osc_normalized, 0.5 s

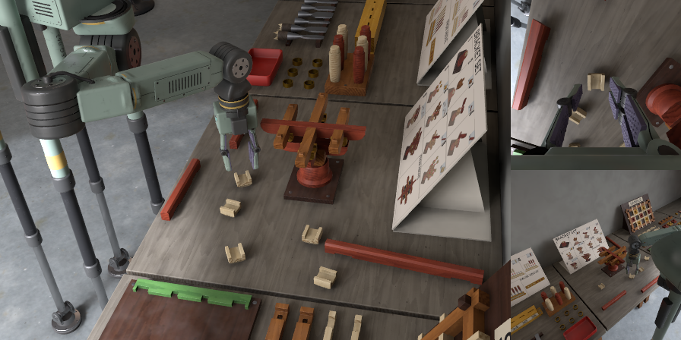R 533 21 69, -1 0 -100, 70 71 -1, 46. Base. Camera 1242 -910 939, -46 64 -61, 84 53 -8

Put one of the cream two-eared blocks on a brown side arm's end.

[0.001, 0.001, -0.076, 0.000, 0.000, 0.000, 0.24, 0.000, 0.000, 0.000]
